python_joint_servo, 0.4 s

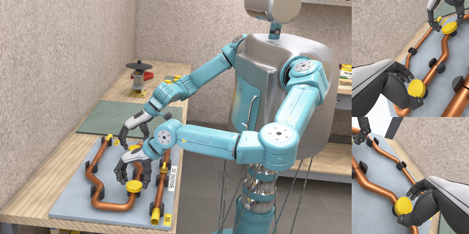R joints 56 9 -62 88 15 -88 62, 544 -15 62, -1 -1 -100, 100 -4 -1, 51, tips 15 11 125, 24 77 126, 7 77 126. L joints 63 47 -67 88 65 -49 7, 574 228 61, 0 -2 -100, -85 53 -1, 52, tips 15 -12 124, 24 -79 125, 6 -78 126. Torso joints 316. Base. Camera 697 1100 634, -24 -90 -37, -97 23 8
right.servo_j([0.977, 0.151, -1.082, 1.539, 0.254, -1.541, 1.077])
right.gripper.move(0.051)
right.move_thumb(0.015, 0.011, 0.125)
right.move_index(0.024, 0.077, 0.126)
right.move_middle(0.007, 0.077, 0.126)
left.servo_j([1.107, 0.828, -1.171, 1.542, 1.134, -0.858, 0.116])
left.gripper.move(0.052)
left.move_thumb(0.015, -0.012, 0.124)
left.move_index(0.024, -0.079, 0.125)
left.move_middle(0.006, -0.078, 0.126)
torso.move(0.316)
base.move(0.000, 0.000, 0.000)

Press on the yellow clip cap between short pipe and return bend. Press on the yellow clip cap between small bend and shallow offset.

right.servo_j([1.034, 0.110, -1.044, 1.386, 0.279, -1.455, 1.012])
right.gripper.move(0.063)
right.move_thumb(0.015, 0.008, 0.124)
right.move_index(0.024, 0.085, 0.125)
right.move_middle(0.007, 0.085, 0.125)
left.servo_j([1.175, 0.695, -1.171, 1.384, 1.140, -0.908, 0.073])
left.gripper.move(0.062)
left.move_thumb(0.015, -0.008, 0.124)
left.move_index(0.024, -0.086, 0.125)
left.move_middle(0.006, -0.085, 0.126)
